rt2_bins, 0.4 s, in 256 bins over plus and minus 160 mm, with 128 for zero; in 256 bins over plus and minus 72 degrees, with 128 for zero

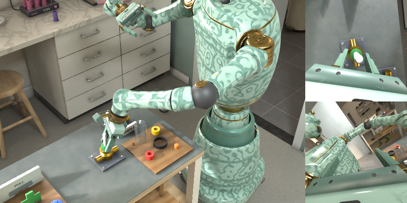R 387 -148 364, -33 94 -7, 87 28 -40, 110. L 679 180 75, 38 -3 -92, -7 -100 0, 49. Camera 939 1281 1141, -30 -73 -61, -92 38 -1

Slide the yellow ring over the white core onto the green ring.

0 128 128 128 128 128 128 0 93 128 165 128 128 126 141
